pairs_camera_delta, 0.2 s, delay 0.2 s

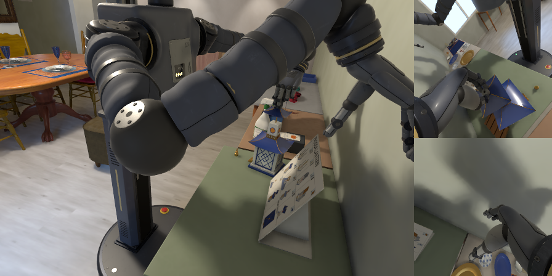R 264 2 401, -6 88 47, 91 24 -33, 96, tips 15 -12 123, 21 106 124, 4 106 125, -13 107 122, -28 104 102. L 285 -131 961, -9 89 44, 64 -29 71, 11, tips 15 -35 124, 24 -61 125, 6 -60 125, -10 -43 56, -22 -42 51. Base. Camera 607, 6 -88 -47

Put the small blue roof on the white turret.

R: position x=+0 y=+0 z=+0 | L: position x=-1 y=+4 z=+3 rotation rx=+0.0 ry=+0.0 rz=-0.1 grip=-11 thumb thumb_x=+1 thumb_y=-15 thumb_z=-5 index index_x=-2 index_y=+12 index_z=-4 middle middle_x=+0 middle_y=+7 middle_z=-2 ring ring_x=+0 ring_y=+1 ring_z=+0 little little_x=+0 little_y=+0 little_z=+0 | base forward=+0 left=+0 turn_left=+0.0
